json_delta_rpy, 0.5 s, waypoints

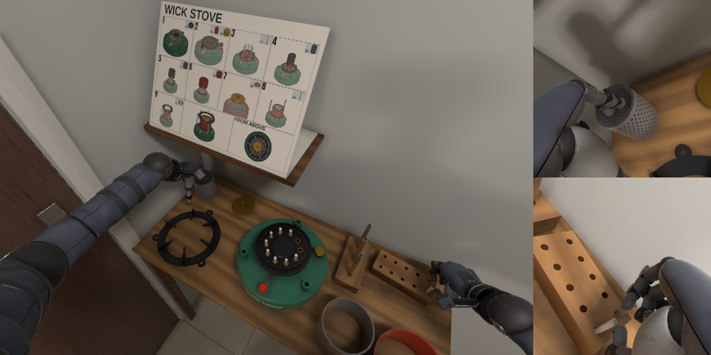R 467 -381 77, 9 1 -100, 99 5 9, 9, tips 18 30 106, 18 64 108, 7 44 74, -10 40 66, -21 39 59. L 644 347 132, 0 0 -100, -100 4 0, 94, tips 15 8 124, 24 -102 126, 6 -102 126, -10 -40 66, -22 -39 60. Base. Camera 130 14 771, 68 12 -72, 18 -98 0

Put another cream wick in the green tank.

{"right": {"position": {"x": -0.4, "y": 0.5, "z": -13.7}, "rotation": {"roll": -0.2, "pitch": -0.1, "yaw": 0.0}, "grip": 0.06, "thumb": {"thumb_x": 0.0, "thumb_y": 2.1, "thumb_z": 0.0}, "index": {"index_x": 0.0, "index_y": -2.0, "index_z": 0.0}, "middle": {"middle_x": -1.0, "middle_y": 0.0, "middle_z": 1.0}, "ring": {"ring_x": 0.0, "ring_y": 0.0, "ring_z": 1.0}, "little": {"little_x": 0.2, "little_y": -0.1, "little_z": 0.0}}, "left": {"position": {"x": -0.2, "y": 0.3, "z": 0.1}, "thumb": {"thumb_x": 0.0, "thumb_y": 0.1, "thumb_z": 0.4}, "index": {"index_x": -0.5, "index_y": 0.5, "index_z": -0.2}, "middle": {"middle_x": 0.0, "middle_y": -0.7, "middle_z": -0.1}, "ring": {"ring_x": -0.8, "ring_y": -0.1, "ring_z": 0.0}, "little": {"little_x": 0.2, "little_y": -0.1, "little_z": 0.0}}, "base": {"forward": -0.1, "left": 0.0, "turn_left": 0.0}}
